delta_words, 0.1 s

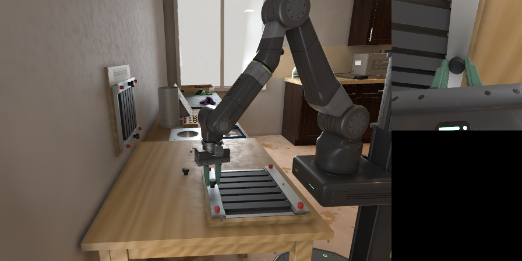R 47 413 763, 0 100 0, -96 0 -26, 26. Base. Camera 464, -1 29 96, 100 3 0

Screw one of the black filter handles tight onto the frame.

R left 1 cw 28 close 26 B500500500
